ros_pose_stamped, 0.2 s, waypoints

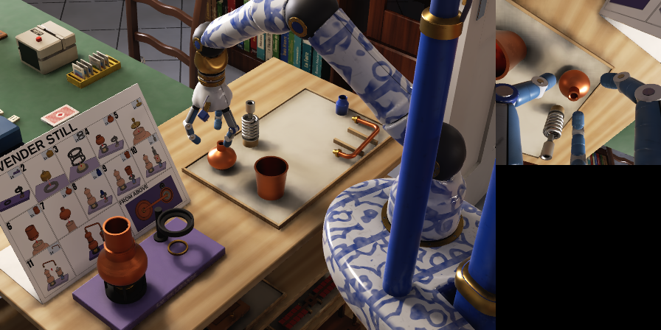R 542 220 129, -1 0 -100, 93 37 0, 64, tips 0 -40 146, 34 20 147, -35 20 146. Base. Camera -781 841 1221, 68 -37 -63, -48 -88 0
pose: {position: {x: 0.5421, y: 0.2199, z: 0.1289}, orientation: {x: -0.563, y: -0.826, z: 0.000, w: 0.003}}
gripper: {position: 0.0638}
thumb: {thumb_x: 0.0000, thumb_y: -0.0400, thumb_z: 0.1463}
index: {index_x: 0.0343, index_y: 0.0197, index_z: 0.1465}
middle: {middle_x: -0.0349, middle_y: 0.0197, middle_z: 0.1463}
base: {forward: 0.0000, left: 0.0000, turn_left: 0.000}

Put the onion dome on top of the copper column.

pose: {position: {x: 0.5649, y: 0.1906, z: 0.1026}, orientation: {x: -0.563, y: -0.826, z: -0.001, w: 0.001}}
gripper: {position: 0.0639}
index: {index_x: 0.0345, index_y: 0.0197, index_z: 0.1465}
middle: {middle_x: -0.0355, middle_y: 0.0197, middle_z: 0.1463}
base: {forward: 0.0001, left: 0.0004, turn_left: 0.000}
